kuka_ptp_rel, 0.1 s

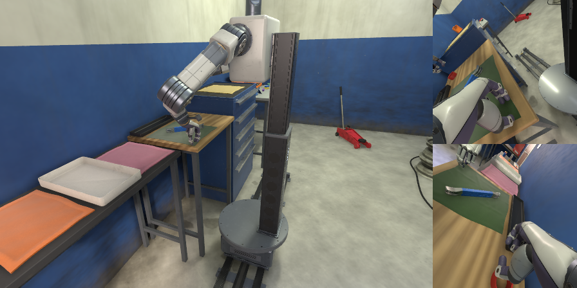R joints 55 41 -68 69 101 -60 -68, 588 -214 934, 1 0 -100, 18 98 0, 15, tips 17 26 107, 17 68 107, 7 44 74, -10 40 66, -22 39 60. L joints 26 61 -73 114 75 -39 -51, 305 169 855, 1 0 -100, 0 100 0, 30, tips 15 -23 124, 24 -69 125, 7 -69 125, -10 -40 66, -22 -39 60. Torso joints 849. Base. Camera -284 1140 1343, 39 -83 -41, -91 -41 -3

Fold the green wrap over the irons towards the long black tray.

R: PTP_REL {A1 -0.02, A2 0.08, A3 0.01, A4 0.14, A5 -0.01, A6 0.03, A7 0.05}
R: GRIP(15.5)
L: PTP_REL {A1 -0.02, A2 0.03, A3 0.00, A4 0.08, A5 -0.10, A6 0.01, A7 0.09}
L: GRIP(30.2)
L: SET_thumb({thumb_x 0.9, thumb_y -0.5, thumb_z -0.1})
